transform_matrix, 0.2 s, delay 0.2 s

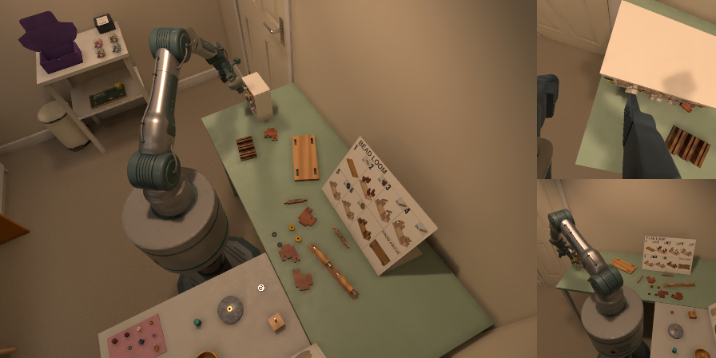R 683 266 148, 29 -15 -94, -45 -89 0, 90. Base. Camera -147 -691 1164, 39 41 -82, 61 -78 -10
matrix: 0.845 -0.447 0.294 0.683 -0.420 -0.895 -0.152 0.266 0.331 0.005 -0.944 0.148; gripper: 0.090
base: 0.000 0.000 0.000

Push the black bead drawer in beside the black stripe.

matrix: 0.786 -0.456 0.416 0.636 -0.400 -0.890 -0.220 0.289 0.471 0.006 -0.882 0.164
